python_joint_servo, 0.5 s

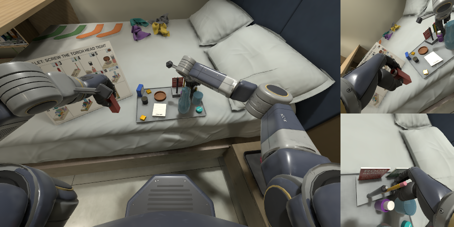R joints 15 78 -85 64 40 -85 84, 646 -115 253, 0 0 -100, 83 -55 0, 6, tips 15 37 124, 24 57 125, 7 58 126, -10 40 60, -21 39 54. L joints 70 86 -59 134 68 -91 56, 402 215 428, 17 0 -99, -98 4 -17, 21, tips 15 -27 124, 23 -63 126, 6 -64 125, -10 -43 56, -22 -42 51. Torso joints 257. Base. Head 0 54. Camera 106 1 756, 58 0 -82, 0 -100 0
right.servo_j([0.257, 1.363, -1.484, 1.117, 0.702, -1.479, 1.472])
right.gripper.move(0.006)
right.move_thumb(0.015, 0.037, 0.124)
right.move_index(0.024, 0.057, 0.125)
right.move_middle(0.007, 0.058, 0.126)
right.move_ring(-0.010, 0.040, 0.060)
right.move_little(-0.021, 0.039, 0.054)
left.servo_j([1.221, 1.506, -1.029, 2.346, 1.192, -1.581, 0.977])
left.gripper.move(0.021)
left.move_thumb(0.015, -0.027, 0.124)
left.move_index(0.023, -0.063, 0.126)
left.move_middle(0.006, -0.064, 0.125)
left.move_ring(-0.010, -0.043, 0.056)
left.move_little(-0.022, -0.042, 0.051)
torso.move(0.257)
base.move(0.000, 0.000, 0.000)
head.move(-0.001, 0.950)

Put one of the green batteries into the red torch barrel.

right.servo_j([0.371, 1.476, -1.399, 1.347, 0.789, -1.648, 1.432])
right.gripper.move(0.000)
right.move_thumb(0.017, 0.051, 0.119)
right.move_index(0.023, 0.051, 0.122)
right.move_middle(0.006, 0.051, 0.123)
right.move_ring(-0.010, 0.041, 0.057)
right.move_little(-0.021, 0.040, 0.052)
left.servo_j([1.222, 1.503, -1.034, 2.348, 1.187, -1.580, 0.978])
left.gripper.move(0.006)
left.move_thumb(0.016, -0.047, 0.118)
left.move_index(0.022, -0.052, 0.122)
left.move_middle(0.005, -0.055, 0.122)
left.move_little(-0.021, -0.042, 0.051)
torso.move(0.258)
